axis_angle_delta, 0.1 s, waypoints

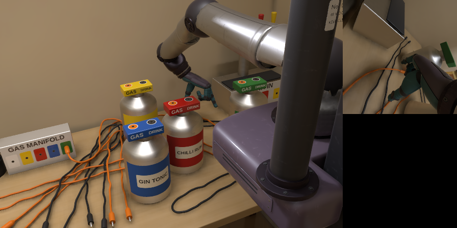R 632 -58 865, -22 9 -97, -37 -93 0, 71, tips 15 -12 123, 15 105 124, 6 43 74, -10 41 66, -21 39 60. Base. Camera -344 445 1464, 81 -32 -50, -39 -92 -5

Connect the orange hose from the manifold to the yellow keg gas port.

position: -0.6 -0.2 0.2; rotation: 0.22 0.79 0.57 2.6; gripper: 6.0; thumb: 0.0 1.4 0.1; index: 0.0 -0.8 0.1; middle: 0.0 0.0 0.0; ring: 0.0 0.0 -0.1; little: 0.1 0.0 -0.1
base: 0.0 0.0 0.0
